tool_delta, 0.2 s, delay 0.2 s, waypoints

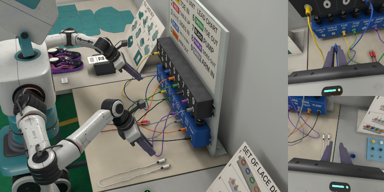R 2 1025 1079, 48 87 13, 26 0 -96, 26. L -49 1060 1633, 63 77 13, 22 -1 -98, 13. Base. Camera 2047, -1 58 81, 100 2 0

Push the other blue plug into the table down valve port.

R500500500500500500500 L548495546501500499487 B500500500
